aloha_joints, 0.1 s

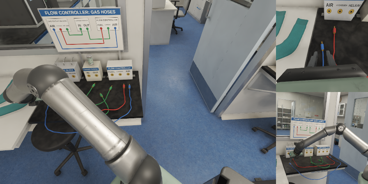R joints -4 50 12 77 -60 41 88, 767 47 74, 51 -35 -79, -57 -82 -1, 29. Torso joints 461. Base. Camera -16 88 674, 45 -54 -71, -77 -64 0
[-0.070, 0.870, 0.215, 1.337, -1.050, 0.714, 1.534, 0.26, 0.461, 0.000, 0.000, 0.000]

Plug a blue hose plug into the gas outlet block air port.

[-0.062, 0.883, 0.219, 1.323, -1.047, 0.712, 1.516, 0.26, 0.461, 0.000, 0.000, 0.000]
